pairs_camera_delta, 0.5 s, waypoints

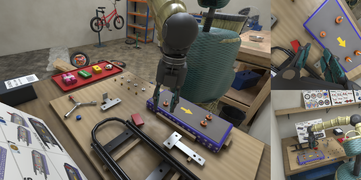R 101 44 484, -5 82 57, 97 18 -19, 42. Camera 415, 5 -83 -56

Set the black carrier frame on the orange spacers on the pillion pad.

position x=-18 y=+54 z=-48 rotation rx=+1.4 ry=-29.3 rz=-20.1
